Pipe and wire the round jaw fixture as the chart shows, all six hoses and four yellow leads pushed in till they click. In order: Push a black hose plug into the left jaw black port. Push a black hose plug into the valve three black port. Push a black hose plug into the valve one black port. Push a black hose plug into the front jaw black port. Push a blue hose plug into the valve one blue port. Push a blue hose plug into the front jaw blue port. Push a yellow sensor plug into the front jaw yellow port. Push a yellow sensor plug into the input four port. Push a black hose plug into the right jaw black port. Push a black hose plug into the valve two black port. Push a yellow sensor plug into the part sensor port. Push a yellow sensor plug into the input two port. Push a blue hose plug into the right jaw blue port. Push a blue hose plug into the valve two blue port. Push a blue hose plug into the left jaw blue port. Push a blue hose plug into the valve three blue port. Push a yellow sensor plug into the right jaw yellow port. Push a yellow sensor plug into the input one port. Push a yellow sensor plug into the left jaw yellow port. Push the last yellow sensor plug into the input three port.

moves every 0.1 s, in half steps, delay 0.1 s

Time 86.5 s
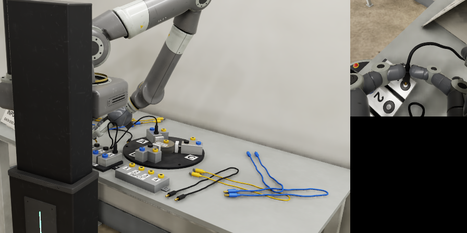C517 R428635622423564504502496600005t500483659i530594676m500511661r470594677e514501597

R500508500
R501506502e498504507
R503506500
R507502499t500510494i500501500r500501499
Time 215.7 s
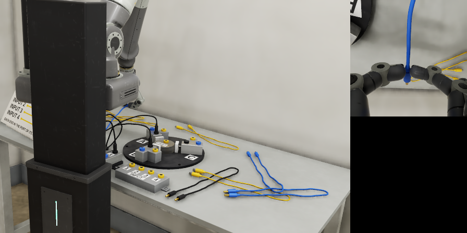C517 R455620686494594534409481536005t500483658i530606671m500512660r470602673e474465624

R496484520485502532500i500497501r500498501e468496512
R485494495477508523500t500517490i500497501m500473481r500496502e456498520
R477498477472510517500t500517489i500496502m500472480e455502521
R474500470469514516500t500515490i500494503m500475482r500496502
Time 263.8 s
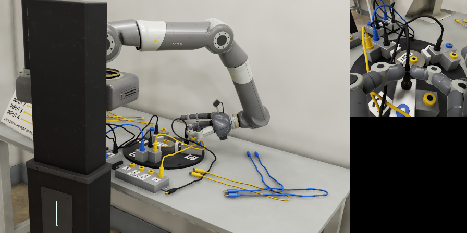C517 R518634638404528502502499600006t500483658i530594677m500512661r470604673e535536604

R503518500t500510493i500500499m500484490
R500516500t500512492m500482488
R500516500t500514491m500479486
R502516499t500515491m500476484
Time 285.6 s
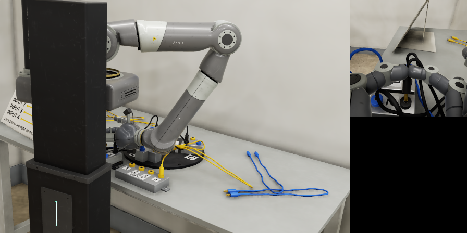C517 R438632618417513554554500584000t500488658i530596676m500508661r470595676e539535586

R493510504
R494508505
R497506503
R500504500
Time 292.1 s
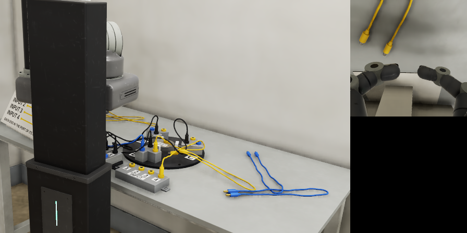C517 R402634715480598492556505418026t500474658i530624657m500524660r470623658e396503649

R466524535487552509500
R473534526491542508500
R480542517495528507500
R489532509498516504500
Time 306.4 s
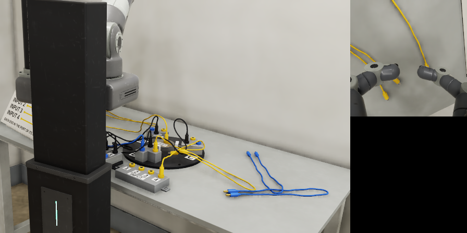C517 R415629726485599502411487455026t500474658i530624657m500524660r470622660e451494657

R410554528539468508500
R438558520528478508500
R465556509515488505500
R487534503508496503500
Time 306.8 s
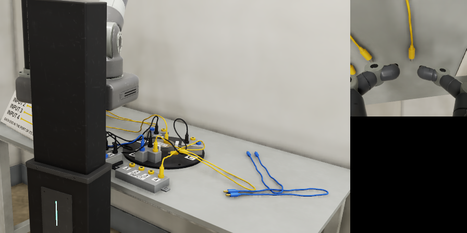C517 R398641731479596520423497436026t500474658i530624657m500524660r470622660e446501661

hold
hold
hold
hold
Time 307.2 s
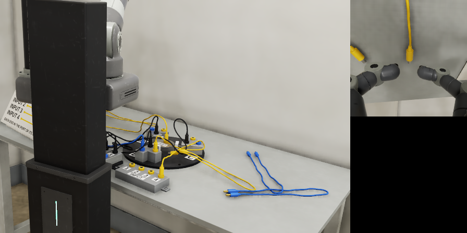C517 R397643732478595523424498435026t500474658i530624657m500524660r470622660e445502662

R495524510500496500500
R490546516
R495554515
R504544510501502502500
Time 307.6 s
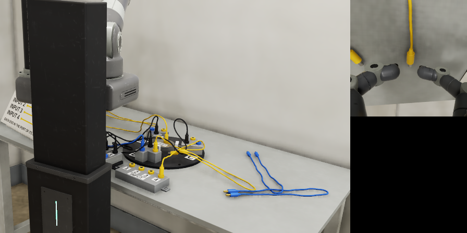C517 R396650734477595522425497434026t500474658i530624657m500524660r470622660e445510665

R515530508501510502500
R525516510502516499500
R518506508
hold
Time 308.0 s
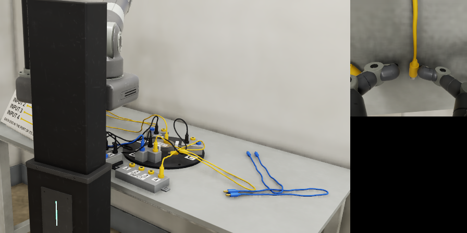C517 R400656736479595524421498439026t500474658i530625657m500524660r470622660e444513666

hold
hold
hold
hold
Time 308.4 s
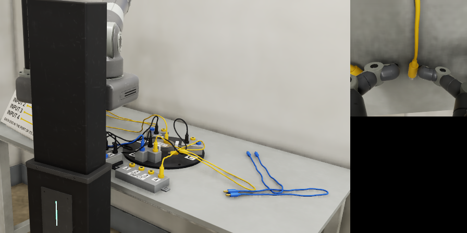C517 R400656737479595524420498439026t500474658i530625657m500524660r470622660e444513666

hold
hold
hold
R496502490500502500500
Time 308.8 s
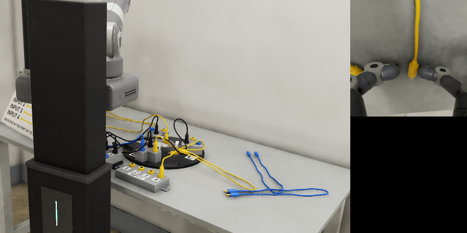C517 R400656737479595524420498439026t500474658i530625657m500524660r470622660e444513666

R496502483500504500500
R498502483500504500500
R501504489
R502506493500502500500
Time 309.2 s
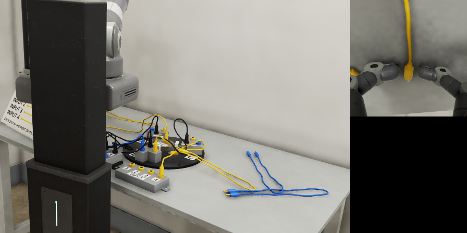C517 R400656734480595524419498441026t500474658i530625657m500524660r470622660e442511665

R502506499
hold
hold
Rt500499501
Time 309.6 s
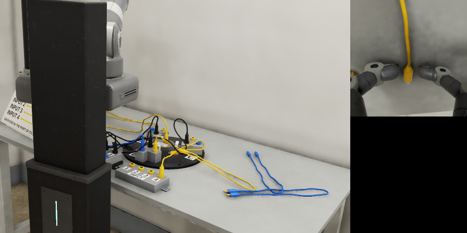C517 R400656733479595524419497442026t500475657i530625656m500524660r470622660e443511665

Rt500505501m500496500r500503497
hold
Rt500504501m500496501
Rt500503501m500496501
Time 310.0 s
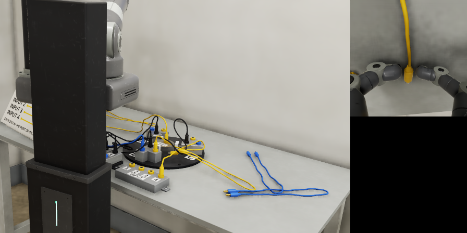C517 R400656733480595524418497442018t500479657i530626656m500520660r470621660e443511665

Ri500499501m500495500
Rt500502501m500495500
Rt500503500m500495500
Rt500503500m500495500
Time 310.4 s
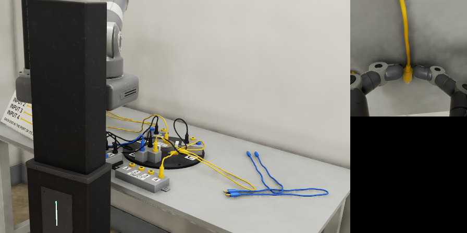C517 R400656733480595524418497442011t500481658i530626656m500515660r470621660e442511665

Rt500499500m500499499
Rt500504497i500496503m500490494r500502498
Rt500510494i500493506m500481488r500499501
Rt500515491m500475483r500495504
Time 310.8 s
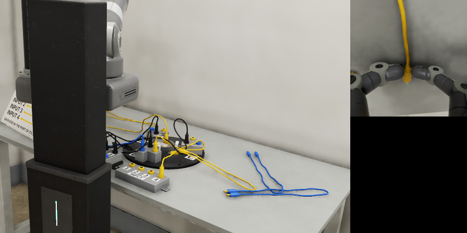C517 R400657733479595524419497442007t500482657i530625656m500512659r470620661e443512665

Ri500493506r500493506
Rt500516491i500493506m500475484r500492506
Ri500493506r500493505
Rt500516491r500495503
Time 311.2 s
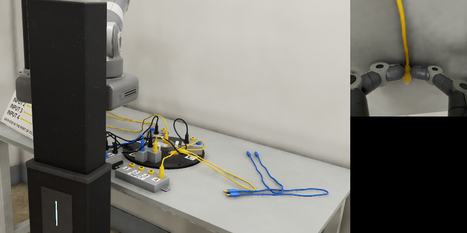C517 R400656733479595524419496442007t500482657i530624658m500512659r470610669e443512665

Ri500493506
R505486496
R511456491500504497500
R523426477495514494500t500516490i500492506r500505497
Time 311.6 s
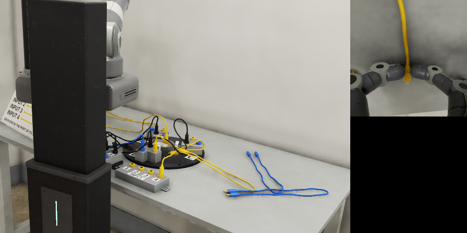C517 R401652732480595524418497443007t500482657i530618662m500512660r470603674e443507664

R540412457489524491500t500515492i500492506m500477485r500505497
R555416441484534490500t500513493i500492506m500479487e478404450
R564428431478540490500t500515491i500492505m500477484
R569438424476544491500t500516490i500492505m500474482
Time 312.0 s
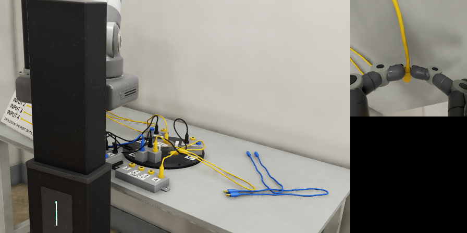C517 R412634720491598517406497465007t500483657i530609669m500512660r470607671e440487654

R573446420473546494500i500493504
R576452417472548495500t500517490i500493504m500473482
R579456418470548497500
R576456417467548499500i500495502
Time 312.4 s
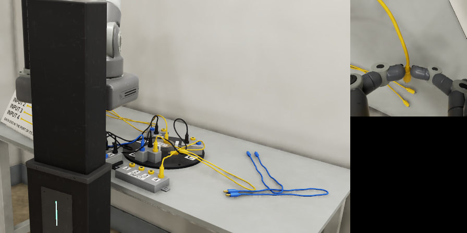C517 R429623702497600500400497500006t500483658i530601674m500512660r470607671e444475644

R575456416467548502500
R575456416468546506500i500497501m500473481
R574454417470546508500i500496501
R572454418468548509500e542478466
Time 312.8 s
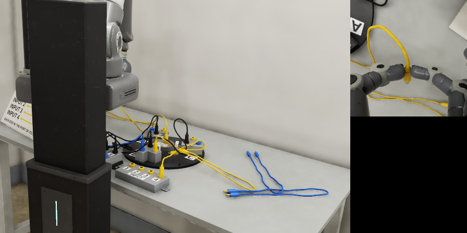C517 R445613683489598481407497536006t500483658i530596675m500512660r470607671e454468636

R571454420469546514500e543482468
R569454418469546516500
R568454420470546518500
R568454420473546521500
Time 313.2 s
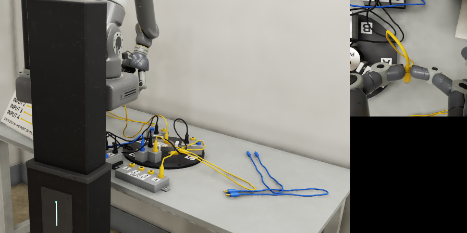C517 R459603664470590468425498567006t500483658i530594676m500512660r470607671e464463627

R565452419474546522500
R565454419476544524500
R561458421478544527500
R556466422482546529500
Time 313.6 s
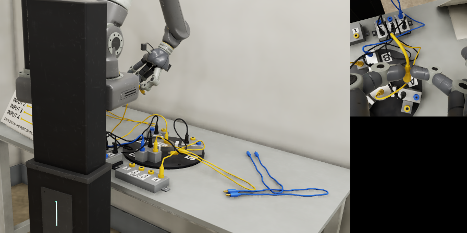C517 R472593647444577470453500588006t500483658i530594676m500512660r470607671e475462618

R554474419485546529500
R547482417487546530500
R538492416490548528500
R533504416494548527500
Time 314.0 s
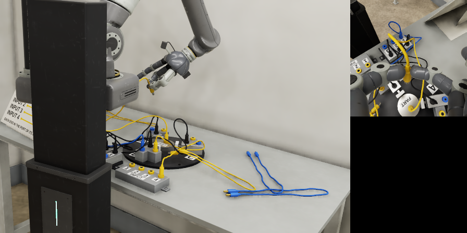C517 R482588629421561489487501599006t500483658i530594676m500512660r470607671e489464610

R524516412497548527500
R517530413500550524500e581540459
R507544414503550521500e584550453
R495560412504550520500t500516490i500500501m500475483e592564441
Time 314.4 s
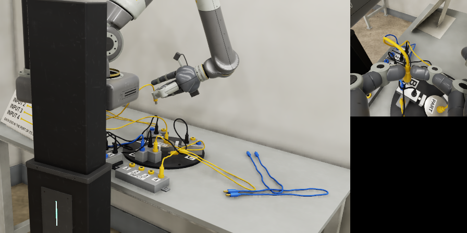C517 R485594611413545521525502597006t500483658i530594676m500512660r470607671e506472599

R485574410506550516500t500513493i500497502m500479487r500499501e599582424
R482584412508550512500t500509495i500495502m500484491r500498501e598596409
R479592415506548510500t500511494i500498501m500482490r500499500
R477598422507544508500t500513493i500501500m500480488
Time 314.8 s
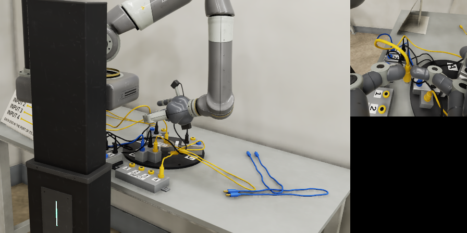C517 R482612592424532556560502580006t500483658i530591678m500512660r470605672e528494579

R479600431508540506500t500514491i500503499m500477485r500498501
R484592445505532503500t500516490m500475483r500495502e532618397
R490578464501518502500t500517489m500473481r500495503
R495554486499508498500i500501499r500496502
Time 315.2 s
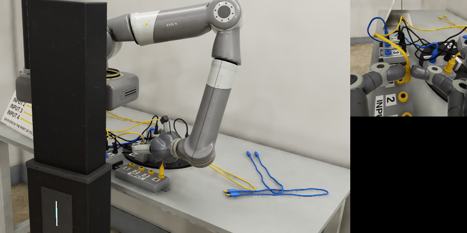C517 R479632580438525574577501564006t500483658i530593677m500512661r470601673e537521556

R497524497499502498500t500518489m500472480r500496502
Rr500497501
hold
Rr500497501
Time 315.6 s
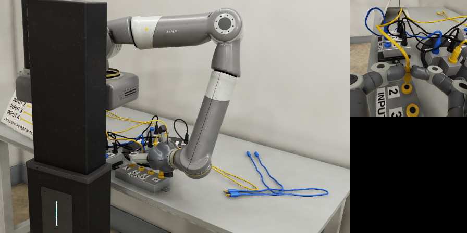C517 R478635580439526575577500563006t500483658i530594676m500513661r470599675e537524554

Rr500496502
hold
hold
hold
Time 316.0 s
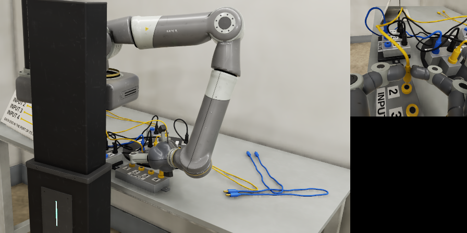C517 R478635580439526575577500563006t500483658i530594676m500513661r470596676e537523555

hold
hold
R503506497493502498500
R505514493490504498500
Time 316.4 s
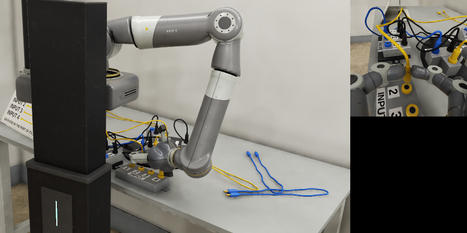C517 R479636580439528574578501563006t500483658i530594676m500513661r470596676e537523555

R502514496493502498500
R498512501
R495508504
R497508503
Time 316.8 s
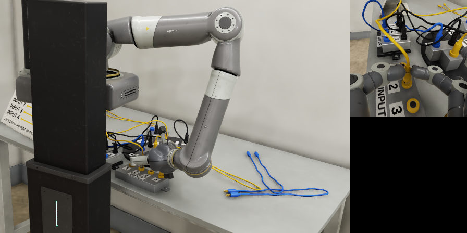C517 R479638580440531574578502562006t500483658i530594676m500513661r470596676e537524556

R500510500
R502512499
R502514499
R502514499498500501500
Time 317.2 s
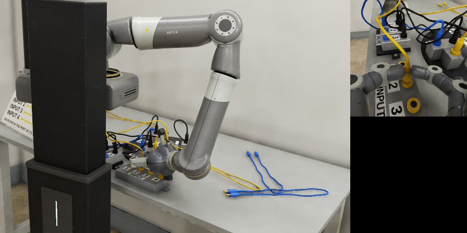C517 R478640580440531574578502562006t500483658i530594676m500513661r470596676e538526555

R502514499
R502516499
R502514499
hold
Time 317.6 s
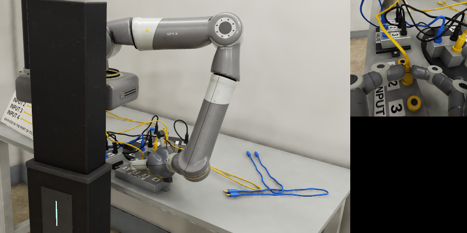C517 R478642580441531574578502562006t500483658i530594676m500513661r470596676e538527555

hold
hold
hold
hold
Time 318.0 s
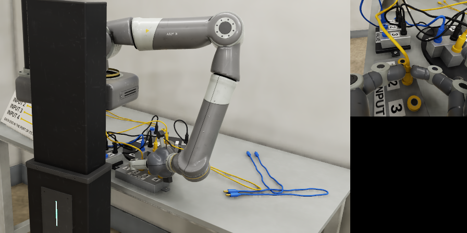C517 R478642580441531574578501562006t500483658i530594676m500513661r470596676e538527555

hold
hold
hold
R503510497
